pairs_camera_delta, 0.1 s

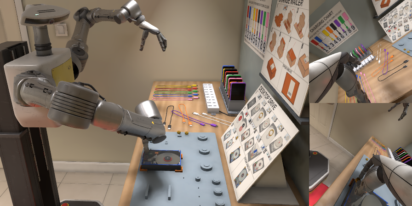R -31 180 1172, 2 91 40, 3 -40 91, 1, tips 18 38 123, 19 62 124, 7 48 68, -11 46 60. L -11 -291 1565, 3 93 38, -100 -1 9, 104, tips 9 10 133, 25 -112 135, 6 -113 135, -11 -113 131. Base. Camera 662, -2 -92 -38

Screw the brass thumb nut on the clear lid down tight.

R: position x=-2 y=+2 z=+0 rotation rx=+1.0 ry=+18.0 rz=+7.4 grip=-1 thumb thumb_x=+2 thumb_y=+10 thumb_z=-4 index index_x=+2 index_y=-10 index_z=-4 middle middle_x=+0 middle_y=+0 middle_z=+0 ring ring_x=+0 ring_y=+0 ring_z=+0 | L: position x=+1 y=+0 z=+0 rotation rx=+0.0 ry=+0.0 rz=+0.0 | base forward=+0 left=+0 turn_left=+0.0
